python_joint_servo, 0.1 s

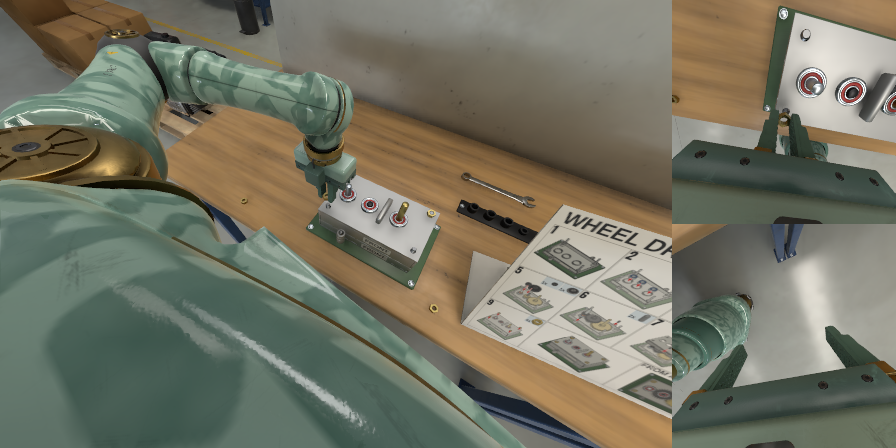R joints 170 38 108 132 29 10 -110, 120 -527 129, 0 -1 -100, 1 -100 1, 110. L joints 79 66 -85 136 111 -106 110, 331 258 133, 1 0 -100, 13 -99 0, 16. Torso joints 369. Base. Head 40 60. Camera 106 42 539, 38 32 -87, 64 -77 0
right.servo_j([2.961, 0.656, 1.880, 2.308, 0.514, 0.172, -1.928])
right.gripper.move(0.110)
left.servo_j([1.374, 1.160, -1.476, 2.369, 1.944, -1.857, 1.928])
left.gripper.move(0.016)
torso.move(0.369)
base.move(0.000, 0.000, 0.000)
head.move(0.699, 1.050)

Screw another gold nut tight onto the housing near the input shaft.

left.servo_j([1.367, 1.150, -1.483, 2.376, 1.935, -1.851, 1.952])
left.gripper.move(0.000)
